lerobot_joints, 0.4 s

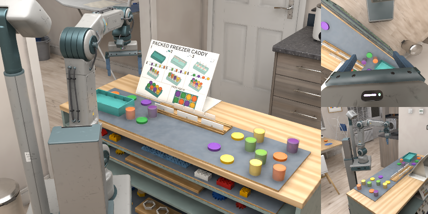R joints 33 -2 12 98 0 83 -20, 414 -127 316, 0 0 -100, 0 100 0, 110. Torso joints 490. Base. Camera -1115 -172 910, 89 -6 -44, -7 -100 -2
{"j1.pos": 32.6, "j2.pos": -2.1, "j3.pos": 12.4, "j4.pos": 98.5, "j5.pos": 0.4, "j6.pos": 83.5, "j7.pos": -20.1, "grip.pos": 100, "t1.pos": 490.0, "forward.pos": 0.0, "left.pos": 0.0, "turn_left.pos": 0.0}

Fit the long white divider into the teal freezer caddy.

{"j1.pos": 32.6, "j2.pos": -2.1, "j3.pos": 12.4, "j4.pos": 98.5, "j5.pos": 0.4, "j6.pos": 83.5, "j7.pos": -20.1, "grip.pos": 100, "t1.pos": 490.0, "forward.pos": 53.2, "left.pos": -6.5, "turn_left.pos": -14.5}
